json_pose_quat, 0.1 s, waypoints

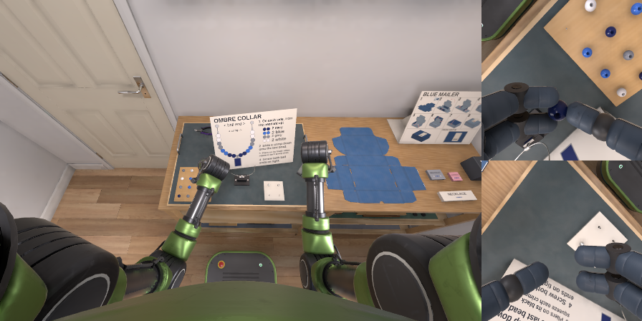R 480 -274 1028, -1 0 -100, -74 67 0, 20, tips 0 -19 129, 12 18 131, -12 18 131. L 467 137 948, 0 0 -100, 75 67 0, 5, tips 0 12 128, 12 -11 130, -12 -10 129. Base. Camera 99 1 1769, 50 1 -87, 1 -100 0
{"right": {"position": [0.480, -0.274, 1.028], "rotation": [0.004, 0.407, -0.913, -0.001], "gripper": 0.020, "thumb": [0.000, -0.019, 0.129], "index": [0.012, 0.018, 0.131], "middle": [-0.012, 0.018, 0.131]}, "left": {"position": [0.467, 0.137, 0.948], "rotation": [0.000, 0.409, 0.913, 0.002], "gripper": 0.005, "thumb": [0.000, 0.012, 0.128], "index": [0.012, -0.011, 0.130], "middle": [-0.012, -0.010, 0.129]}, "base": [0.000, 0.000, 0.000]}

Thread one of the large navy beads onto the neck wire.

{"right": {"rotation": [0.003, 0.406, -0.914, -0.004]}, "left": {"position": [0.498, 0.098, 0.988], "rotation": [-0.001, 0.407, 0.913, -0.002], "gripper": 0.000, "thumb": [0.000, 0.009, 0.127], "index": [0.012, -0.009, 0.129], "middle": [-0.012, -0.008, 0.128]}}
